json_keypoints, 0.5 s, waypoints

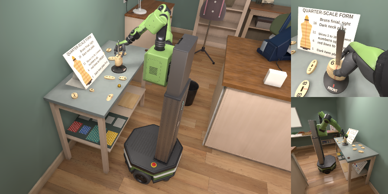R 483 -239 918, -3 47 -88, 100 9 2, 27, tips 15 17 125, 15 73 126, 6 45 63, -10 43 56. Base. Camera -332 1169 1811, 28 -72 -64, -91 -41 6
{"arm": {"points": [486.3, -294.8, 1024.4, 459.6, -240.7, 918.1, 506.2, -236.5, 918.8], "thumb": [15.2, 17.1, 124.7], "index": [15.1, 73.0, 125.5], "middle": [6.3, 44.8, 63.0], "ring": [-9.8, 43.3, 56.1]}, "base": [0.0, 0.0, 0.000]}

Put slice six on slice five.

{"arm": {"points": [488.1, -295.0, 1019.9, 459.7, -241.1, 913.6, 508.2, -236.4, 914.3], "thumb": [15.5, 14.9, 124.7], "index": [15.2, 74.5, 125.6], "middle": [6.3, 44.9, 63.0], "ring": [-9.8, 43.4, 56.1]}}
